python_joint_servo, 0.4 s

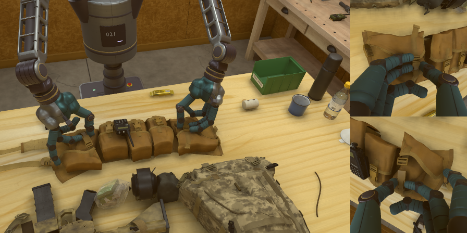R joints 6 68 -17 46 15 62 51, 922 -278 73, 7 28 -96, 36 -90 -24, 20, tips 0 -50 236, 37 120 232, 0 -2 222, -37 -34 165. L joints 12 68 3 50 3 50 61, 964 205 63, 22 -38 -90, -27 -91 32, 20, tips 0 49 236, 37 3 223, 0 1 222, -37 34 165. Torso joints 223. Camera 1791 -218 1036, -65 27 -71, 31 95 7
right.servo_j([0.103, 1.193, -0.297, 0.796, 0.255, 1.090, 0.889])
right.gripper.move(0.020)
right.move_thumb(0.000, -0.050, 0.236)
right.move_index(0.037, 0.120, 0.232)
right.move_middle(0.000, -0.002, 0.222)
right.move_ring(-0.037, -0.034, 0.165)
left.servo_j([0.208, 1.185, 0.052, 0.881, 0.060, 0.868, 1.071])
left.gripper.move(0.020)
left.move_thumb(0.000, 0.049, 0.236)
left.move_index(0.037, 0.003, 0.223)
left.move_middle(0.000, 0.001, 0.222)
left.move_ring(-0.037, 0.034, 0.165)
torso.move(0.223)

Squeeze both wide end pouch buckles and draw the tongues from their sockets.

right.servo_j([0.100, 1.195, -0.306, 0.798, 0.248, 1.078, 0.898])
right.gripper.move(0.005)
right.move_thumb(0.000, -0.030, 0.232)
right.move_index(0.037, 0.115, 0.234)
right.move_middle(0.000, -0.013, 0.215)
right.move_ring(-0.037, -0.035, 0.164)
left.servo_j([0.190, 1.209, 0.029, 0.829, 0.045, 0.914, 1.094])
left.gripper.move(0.005)
left.move_thumb(0.000, 0.027, 0.232)
left.move_index(0.037, 0.002, 0.224)
left.move_middle(0.000, 0.012, 0.216)
left.move_ring(-0.037, 0.035, 0.165)
